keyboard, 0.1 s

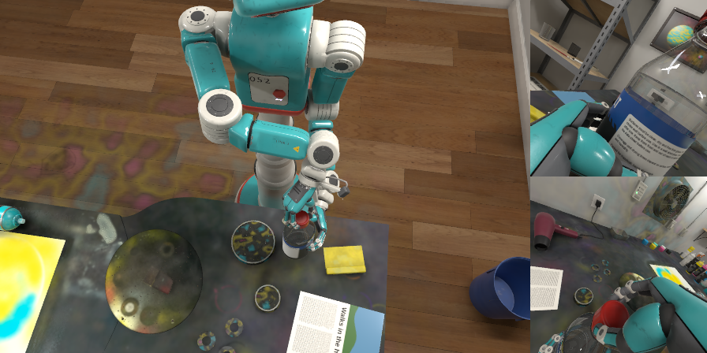R 53 776 244, 18 93 -32, -83 -3 -55, 26, tips 11 12 82, 15 47 83, 5 50 83, -6 28 37, -14 27 34. L 61 923 244, -79 0 -62, -62 6 78, 57, tips 10 9 80, 14 -58 83, 3 -58 83, -8 -58 81, -19 -56 73. Camera 1022, -3 91 40, 100 3 0

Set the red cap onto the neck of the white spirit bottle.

R> x1 thumb 0 -5 1 index 0 3 0 middle 0 4 1 L> x15
